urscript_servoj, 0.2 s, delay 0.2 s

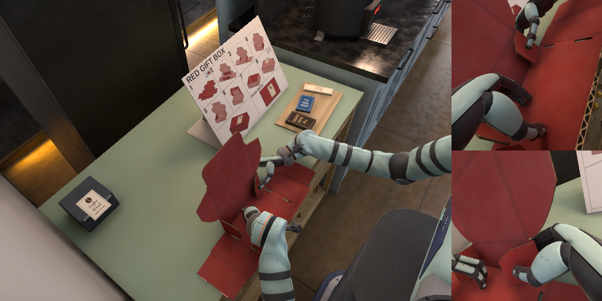R joints 26 13 -11 83 94 -60 33, 520 -25 38, -20 93 -29, 98 18 -9, 16, tips 13 26 103, 18 56 105, 3 54 104. L joints 27 23 -30 115 49 -95 46, 454 84 15, 1 0 -100, -87 49 0, 40, tips 13 -13 104, 18 -66 105, 3 -66 105. Torso joints 221. Base. Camera 237 406 853, 42 -47 -78, -80 -60 -7
servoj([0.4616, 0.2225, -0.1958, 1.4465, 1.6471, -1.0520, 0.5777]) # right
rq_move(203) # right
set_thumb([0.013, 0.026, 0.103]) # right
set_index([0.018, 0.056, 0.105]) # right
set_middle([0.003, 0.054, 0.104]) # right
servoj([0.4667, 0.4087, -0.5236, 2.0098, 0.8586, -1.6629, 0.8041]) # left
rq_move(128) # left
set_thumb([0.013, -0.013, 0.104]) # left
set_index([0.018, -0.066, 0.105]) # left
set_middle([0.003, -0.066, 0.105]) # left
set_torso([0.221])
set_base([0.000, 0.000, 0.0000])

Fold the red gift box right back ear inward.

servoj([0.4654, 0.2216, -0.1964, 1.4430, 1.6462, -1.0518, 0.5781]) # right
rq_move(105) # right
set_thumb([0.013, 0.012, 0.105]) # right
set_index([0.018, 0.075, 0.104]) # right
set_middle([0.004, 0.066, 0.105]) # right
servoj([0.4583, 0.4087, -0.5306, 1.9915, 0.8396, -1.6346, 0.7910]) # left
rq_move(175) # left
set_thumb([0.014, -0.020, 0.105]) # left
set_index([0.017, -0.064, 0.106]) # left
set_middle([0.003, -0.067, 0.106]) # left
set_base([0.000, 0.000, -0.0001])
